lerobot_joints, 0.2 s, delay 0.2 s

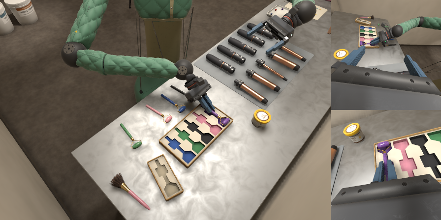R joints 68 21 -84 104 -151 50 51, 785 213 36, 59 58 -56, 71 -71 0, 11. L joints -14 72 24 125 -57 54 -42, 597 402 244, 40 -83 -39, -89 -45 4, 110. Torso joints 644. Camera 1362 14 835, -58 0 -81, 0 100 0
{"right_j1.pos": 67.5, "right_j2.pos": 21.0, "right_j3.pos": -84.3, "right_j4.pos": 104.3, "right_j5.pos": -151.5, "right_j6.pos": 50.3, "right_j7.pos": 50.9, "right_grip.pos": 10, "left_j1.pos": -14.0, "left_j2.pos": 72.0, "left_j3.pos": 24.1, "left_j4.pos": 125.3, "left_j5.pos": -57.2, "left_j6.pos": 53.9, "left_j7.pos": -42.4, "left_grip.pos": 100, "t1.pos": 644.4}

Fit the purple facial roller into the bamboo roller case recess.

{"right_j1.pos": 66.7, "right_j2.pos": 20.9, "right_j3.pos": -84.4, "right_j4.pos": 103.9, "right_j5.pos": -152.3, "right_j6.pos": 49.8, "right_j7.pos": 50.9, "right_grip.pos": 0, "left_j1.pos": -14.0, "left_j2.pos": 71.9, "left_j3.pos": 24.1, "left_j4.pos": 125.3, "left_j5.pos": -57.2, "left_j6.pos": 53.9, "left_j7.pos": -42.4, "left_grip.pos": 100, "t1.pos": 645.3}
